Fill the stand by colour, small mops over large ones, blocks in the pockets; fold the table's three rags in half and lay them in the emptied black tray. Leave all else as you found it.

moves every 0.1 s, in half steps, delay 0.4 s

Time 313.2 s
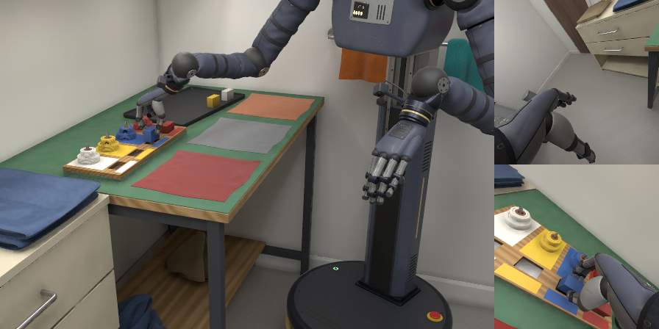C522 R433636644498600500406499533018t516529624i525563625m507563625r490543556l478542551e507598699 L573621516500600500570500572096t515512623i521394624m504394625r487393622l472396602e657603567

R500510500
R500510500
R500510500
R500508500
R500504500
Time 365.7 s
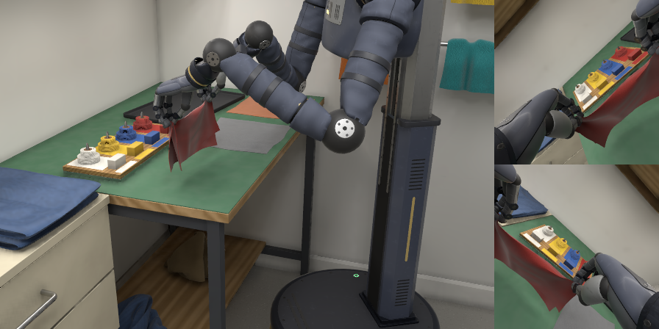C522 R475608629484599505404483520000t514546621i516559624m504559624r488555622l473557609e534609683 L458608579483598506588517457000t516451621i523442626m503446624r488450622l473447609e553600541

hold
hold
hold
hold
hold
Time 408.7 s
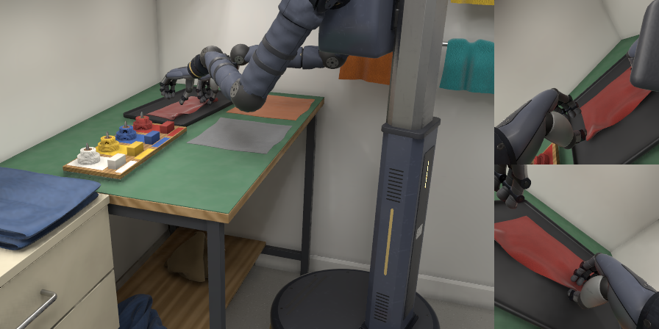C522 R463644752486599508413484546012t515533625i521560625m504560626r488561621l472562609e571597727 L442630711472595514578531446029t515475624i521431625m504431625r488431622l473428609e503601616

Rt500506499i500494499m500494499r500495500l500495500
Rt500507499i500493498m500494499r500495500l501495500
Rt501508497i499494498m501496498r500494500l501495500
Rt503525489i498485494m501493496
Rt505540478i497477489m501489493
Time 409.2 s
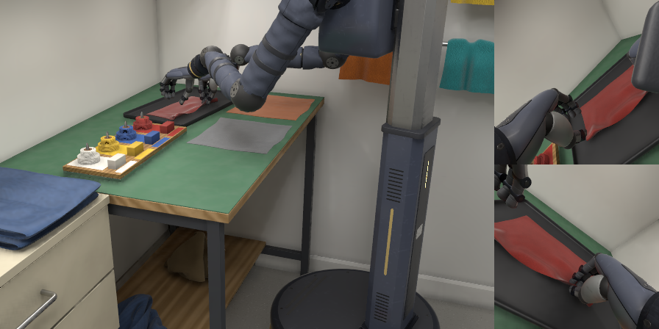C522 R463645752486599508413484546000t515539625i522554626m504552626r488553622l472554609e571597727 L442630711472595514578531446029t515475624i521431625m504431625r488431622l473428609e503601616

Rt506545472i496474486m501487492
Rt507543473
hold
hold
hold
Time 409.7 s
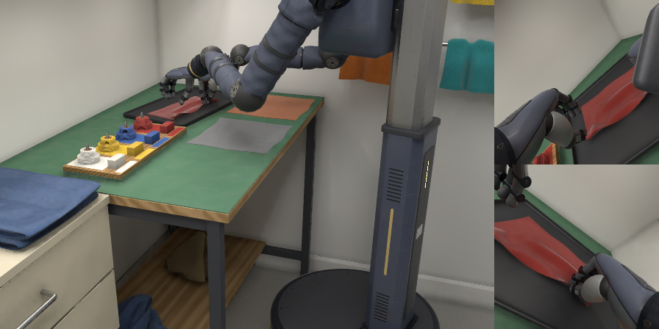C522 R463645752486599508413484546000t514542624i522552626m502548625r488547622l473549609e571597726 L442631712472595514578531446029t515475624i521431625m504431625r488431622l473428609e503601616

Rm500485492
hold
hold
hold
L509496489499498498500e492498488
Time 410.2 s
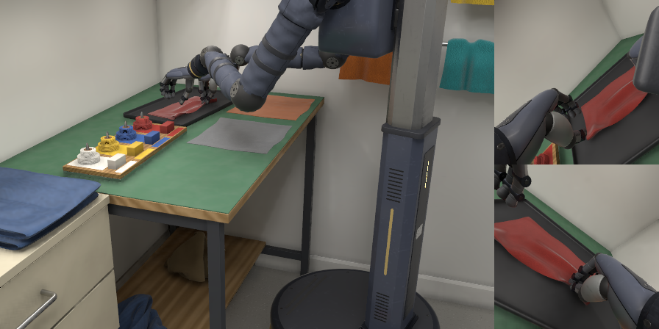C522 R463645752486599508413484546000t516544624i523553626m505551626r488547622l473549609e571597726 L442631712472595514578531446029t515475624i521431625m504431625r488431622l473428609e503601616

L520492476499494496500e484498471
L531486462498492494500e479498456
R500498500501500502500 L540484451498492494500e490504451
R502492499502500506500 L548482443498492492500e517516456
R506484498505500509500 L554482439497490490500
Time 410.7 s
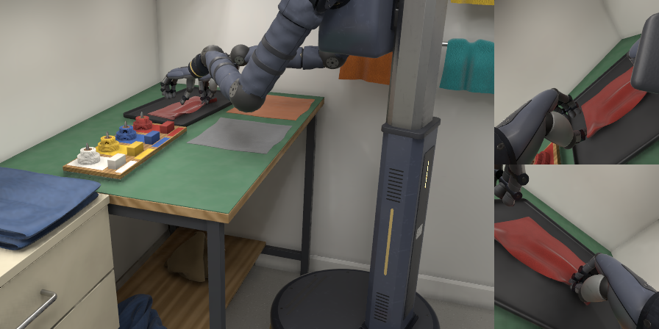C522 R463645752486599508413484546000t515545624i523553626m503550626r488547622l473549609e571597726 L444630710473595514579530447029t515475624i521431625m504431625r488431622l473428609e502601615

R508480498505500511500 L555482437499488490500
R507480496506500513500 L554486433498490492500
R505482496508502512500 L551492432495494491500
R505484496508500512500 L549498432495496489500
R507490496506500513500t506540475 L549504430495498489500
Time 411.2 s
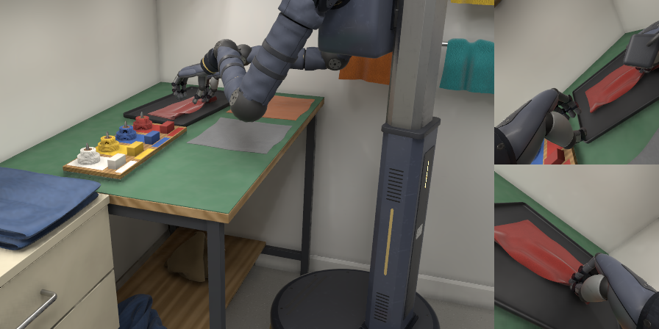C522 R464642752481598510413478545000t515545624i523553626m503550626r488547622l473549609e573598726 L456625695478597511585524453029t515475624i521431625m504431625r488431622l473428609e503604603

R512498497506500513500 L551506430495500491500
R513502494508500514500 L551508430495500491500e521498436
R512504492508500514500 L549510430493500490500
R510508493506500513500 L549510430493500490500
R509508495506500513500 L547508433495500491500
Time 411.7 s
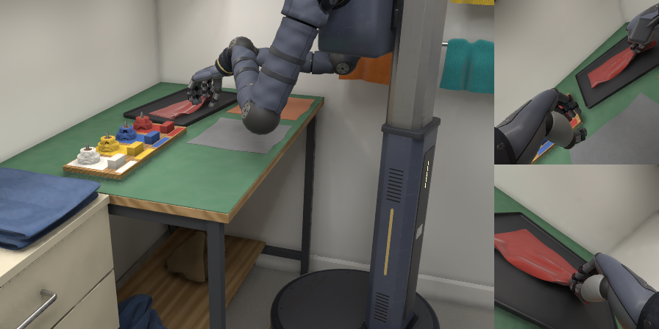C522 R465639751470594516417466544000t515545624i523553626m503550626r488547622l473549609e579602724 L470625677486599507589515457029t515475624i521431625m504431625r488431622l473428609e511607588

R511512495 L543508438495498491500
R511514495503500503500 L537506446496498493500
R507514496 L527506461496500495500
R504512499 L518504476
R502506499 L507502490
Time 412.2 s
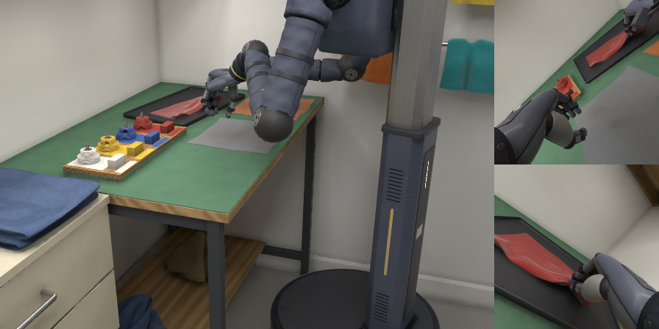C522 R468640750459588522422453541000t515545624i523553626m503550626r488547622l473549609e586606719 L483627657495600503590506456029t515475624i521431625m504431625r488431622l473428609e518606570

L501500498499500498500
R500500500 L500500500
hold
Rt506539475i496473486r500501500
Rt504527484i497482491m502494495r499506501l498505501
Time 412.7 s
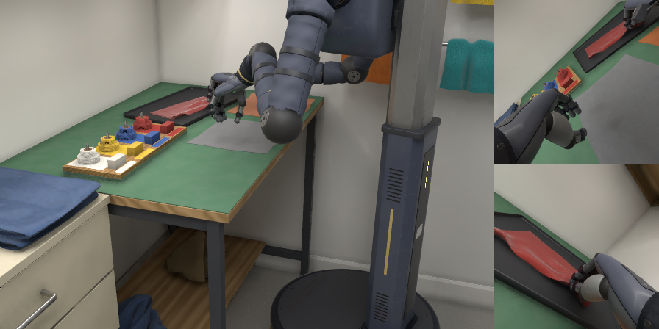C522 R469643749458588522422452541000t515545624i523553626m503550626r488547622l473549609e588607717 L489628650498600501590502457029t515475624i521431625m504431625r488431622l473428609e522603561

Rt501501497i499504499m501508499r500511501l499512501
Rt500482501i499511499m501515500r500519500l499519501
Rt500478502i500514499m500515500l501517499
Rt500480502i500512499m500513500r500509499
Rt500492500i500505500m500505500r500505500
hold
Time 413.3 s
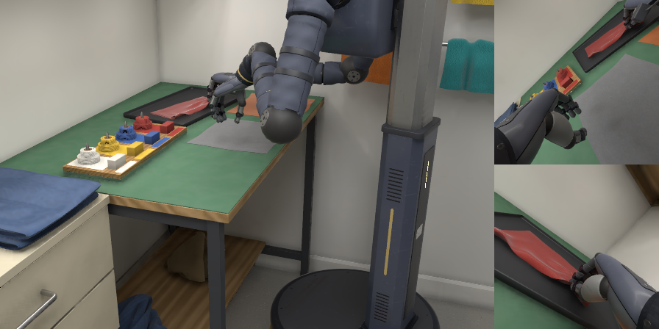C522 R469643749458588522422452541000t515545623i521556626m504553625r487552622l471554610e588607717 L489628650499600501590502457029t515475624i521431625m504431625r488431622l473428609e522603561

R500500500
R500488500497500497500
R502476499496500493500t500499501
R503466497495500491500e498488530
R506466492495500489500t500501500e498486530
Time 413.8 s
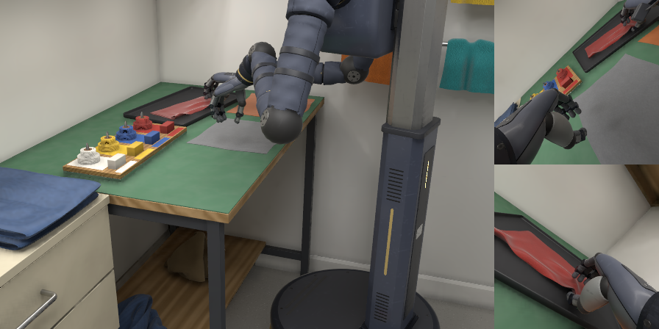C522 R469643749458588522422452541029t515525624i521569625m504569625r488569622l472571609e588607717 L489628650499600501590502457029t515475624i521431625m504431625r488431622l473428609e522603561

R508466485494500487500e496488522
R512468482494498485500e496492516
R512472478492498486500e496494514
R512474478492498488500
R512476482495498489500
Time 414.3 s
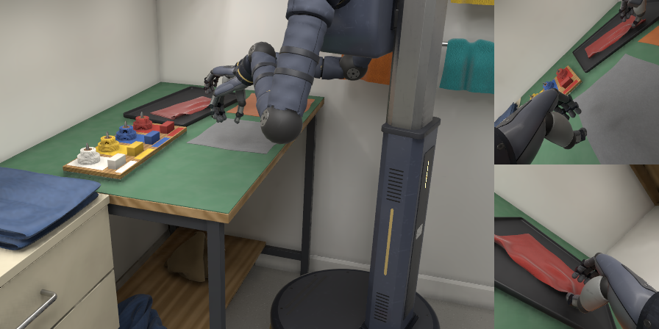C522 R470637748464591519419459542029t515524625i521569625m504569625r488569622l472571609e588605722 L489628650499600501590502457029t515475624i521431625m504431625r488431622l473428609e522603561

R509482487496498493500
hold
R501498498499500498500
hold
hold
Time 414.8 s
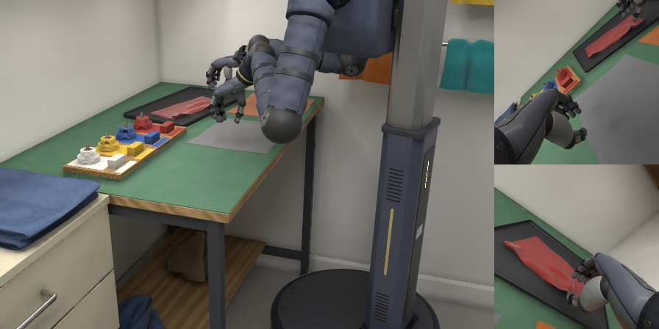C522 R474629742475596513414472543028t515525624i521569625m504569625r488569622l472571609e586603726 L489628650499600501590502457029t515475624i521431625m504431625r488431622l473428609e522603561

R507500490499498498500t500501500i500499500 L500506500r500501500l500501500
R518502476499496496500t499500500 L498512501t500496500i500502500m500501500e495496495
R530504460498494492500t499500500 L498518501500502500500t500501500i500499500m500499500
R539506447497492490500t500499500 L498522499499502498500t500496500i500502500m500501500
R545506439495490491500t501500500 L499526498t500501500i500499500
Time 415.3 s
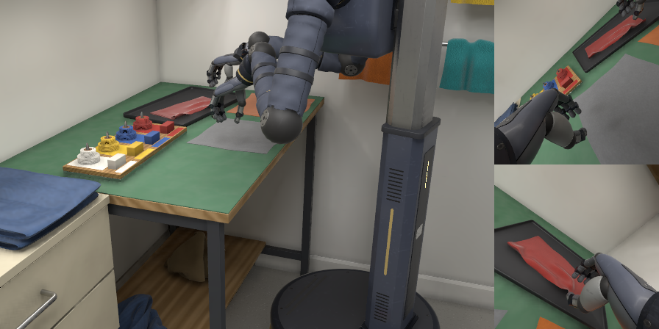C522 R474628742477596512414474543028t515525624i521569625m504569625r488569622l472571609e586603726 L489628650499600501590502457029t515475624i521431625m504431625r488431622l473428609e522603561

R549506436495488489500 L500524500m500501500
R550508434497488488500 L501522502i500499500
R550508434497488488500 L500522500
R550508434497488488500 L500524500
R550508434494488487500 L502524499
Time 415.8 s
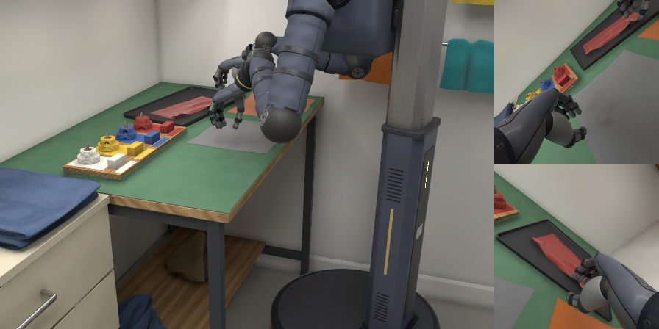C522 R484629728483598508409481537028t515525624i521568625m504569625r488569622l472571609e594606723 L488634650500600500590501456026t515473624i521432625m504432625r488432622l473429609e522602560

R547508437494488487500e521504494 L502520499
R542508442497488488500 L500518500
R535514453497490490500 L498514501
R524520466498494494500 L500512500
R515528479 L500510500
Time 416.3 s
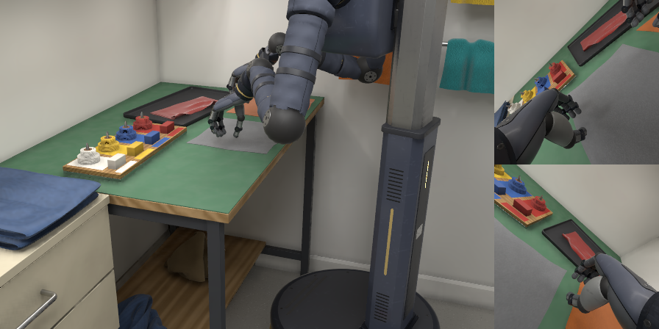C522 R497631712492600503404491528028t515525624i521568625m504569625r488569622l472571609e600608720 L488639650500600500590501456028t515474624i521431625m504432625r488432622l473429609e524602559

R509536489 L500506500
R505538495498500499500 L500506500
R502534499 L500506500
R498524501500500500500 L500506500
R500518500 L500508500
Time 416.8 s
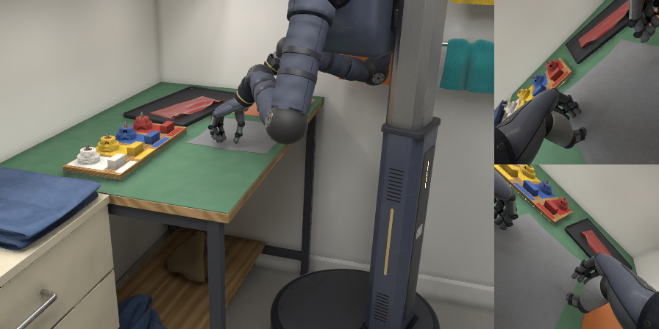C522 R505636700498600501402498521028t515525624i521568625m504569625r488569622l472571609e605609717 L488643650499600500590501456028t515474624i521431625m504432625r488432622l473429609e525602559

R500514500 L500508500
R500512500 L500506500
R500512500 L500506500
R500510500 L500506500
R500508500
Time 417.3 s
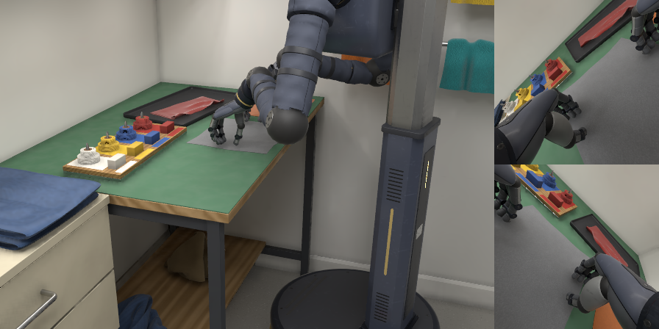C522 R506644700499600501402499521028t515525624i521568625m504569625r488569622l472571609e607609716 L488645650500600500590501456028t515474624i521431625m504432625r488432622l473429609e525602559

hold
Rt500500501
Rm500499500 Li500501500
Rt500503500i500498500m500497500r500497500l500497500 Lt500498500i500503500m500502500r500502500l500502500
Rt501511497i500494498m500497499r500493500l500493500 Lt501490498i500505499m500503499r500505500l500505500
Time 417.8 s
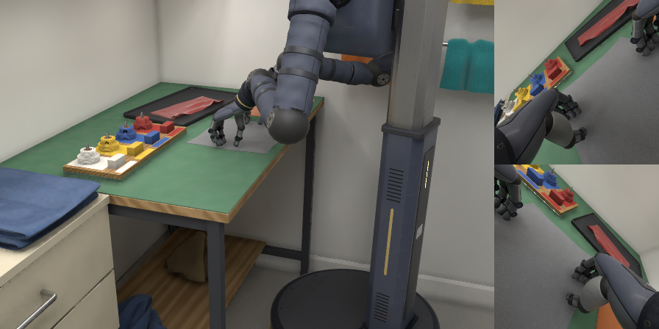C522 R506646700499600501402499521028t515525624i521568625m504569625r488569622l472571609e607609715 L488646650499600501590501456028t515474624i521431625m504432625r488432622l473429609e526602559

Rt502521494i500488497m500494498r500493500 Lt502478493i500512497m500506498r500505500l500505500
Rt502524492i500488497m500495498 Lt503472489i499515495m500507497r500504500l500504500
Rt502515495i500494498r500498500l500498500 Lt502483494i499511497m500506499r500503500l500503500
Rt500502500i500498500m500498500r500497500l500497500 Lt500498500i500503499m500502500r500503500l500503500
Rt500499501 Lt499504503i500501501m500501501r500503500l500503500
Rt500500501 Lt498519507i501493503m500496502r500498500l500498500
Rt500504499i499495499m500497500r500498500l500498500 Lt498512506i501496502m500500502r500504500l500503500
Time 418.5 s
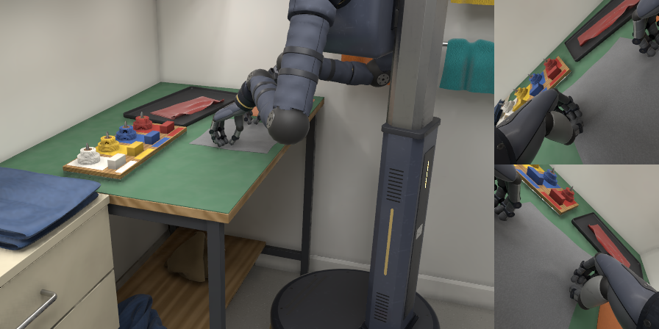C522 R505647700499600501402499521001t516544619i521557623m504563623r488562622l472564609e607609715 L488647650499600501590501456000t517452617i520443622m504439623r488437622l473435609e526603559

Rt502517492i499488496m500493498 Lt499506504i501499502m500502502r500505500l500504500
Rt504527485i499482493m500490497r500498500l500498500
Rt504527484i499482492m500491497r500498500l501498500 Lt500497501i500503501m500504501r500506500l500505500
Rt503525485i499481491m501492497r500497500l501497500 Lt500496500i500504500m500505500r500505500l500505500
Rt504524485i500481491m501491497r500497500l500497500 Lt500495500i500505500m500506500r500505500l500505500
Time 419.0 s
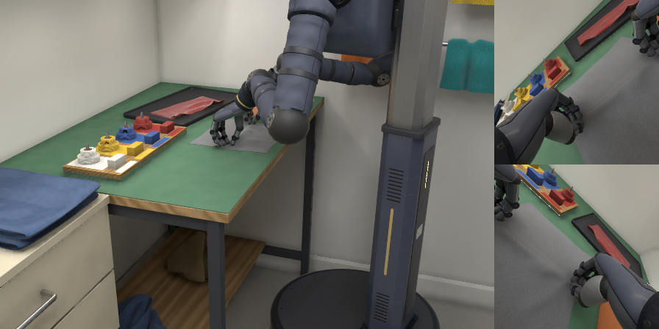C522 R506647700498600501402498521000t517544620i521557624m504561624r488559622l472561609e607609715 L488646650499600501590501456008t515464623i521442624m504439624r488439622l472437609e526602559

Rr500497500l500497500 Lt500494500i500506500m500506500r500506500l500505500
Rt504524485i498480491m500490497 Lt500493500i500506500m500501500l500505500
Rt504525485r500498499l500498500 Lt500493499i500506499m500500499l501504500
Rt504525484 Lt501489497i499506498m500505498
Rt505526484i498479490m501490496r500498500 Lt503474488i498514494m500510496
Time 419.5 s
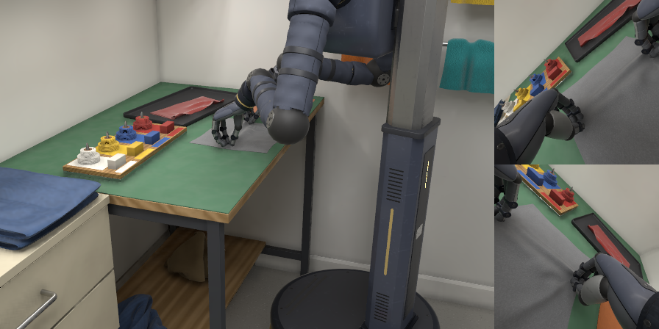C522 R506646700498600501402498521000t516550619i522555624m504557623r488555622l473557609e607609715 L488646650499600501590501456003t515462625i521445626m504444626r488449622l472445609e525602559

Rl500499500 Lt505461477i497522489m501513494
Lt507458473i496525487m501511495
Rt505527483i497479490m501489496r500499500l500499500 Lm501510495
Lt508464476i496524487
Rl500499500 Lm502511494
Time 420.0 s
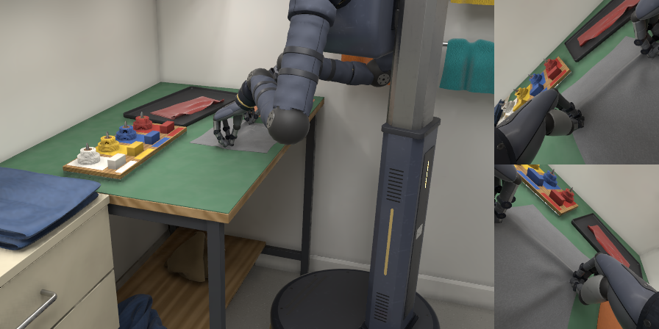C522 R506646700498600501402498521000t516550619i522554624m504556624r488552622l472554609e607609715 L489646650499600500590501456000t514455624i522449626m504450624r488453622l473451609e526603559

Rt505528482i498478489m501488495r500499500 Lt508466477
Rl500499500
Rt506528482
Rr500499500
hold
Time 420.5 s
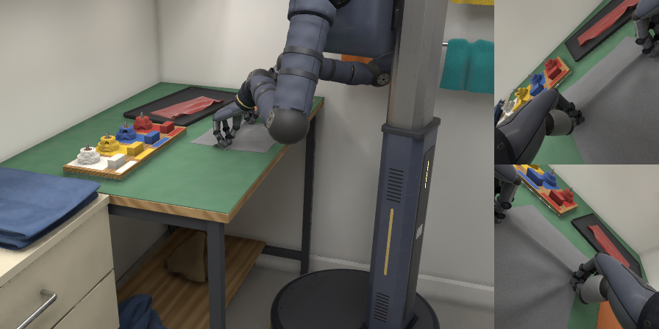C522 R506646700498600501402498521000t515550620i521554625m504556624r488551622l472553609e607609715 L488646650499600501590501456000t514449622i522451625m504449625r488453622l473451609e526602559

hold
hold
hold
hold
hold
hold
hold
hold
hold
hold
hold
hold
Ri498478489
hold
Rl501499500
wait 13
R502506499
R502502499 L500498500
R502496499t506527483l500501500 L500492500t506466477i496522488m498511494l499500500
R500490500t503515492i498489494m500496497r499507501l498507501 L500486500t504480488i497512494m497504497r499492501l498493501
R500486500t501487503i500509500m499511500r499518501l497518502 L500484500t501511501i499492500m497487500r499479502l497481502
R500484500t501468505i500519501m499521501r500522501l500524500 L500486500t501532503i500474501m498478501r498469501l499473500
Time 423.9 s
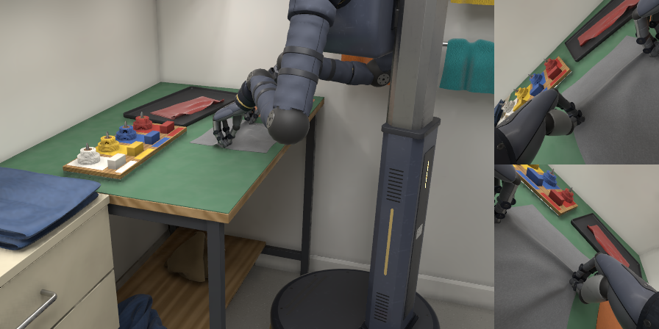C522 R506646700498600501402498521000t515550620i522553625m505556625r488549622l473551609e607609715 L488646650499600500590501456000t515450622i523451625m507449625r488453622l473451609e526602559

R500484500t501464505i500521500m499520501r501521499l501519499 L500486500t502533504i501475500m500476501r500481499l502479499
R500486500t500476502m500512500 L500486500t501525502i499480500r502492498
R500488500t500491500i500507500l501506499 L500488500r502496498l502495499
Rt500498500
L501498502l500498500
